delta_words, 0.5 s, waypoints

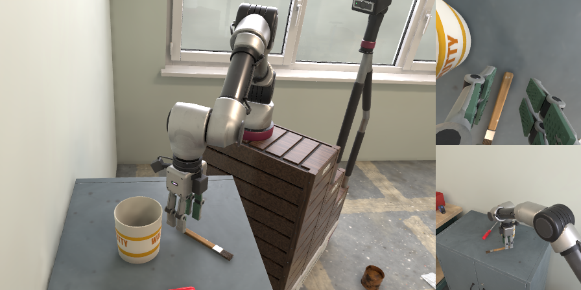R -23 592 683, 1 100 1, 57 -1 82, 45. Camera 1536, 5 50 87, 100 -10 0

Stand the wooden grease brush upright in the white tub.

R down 31
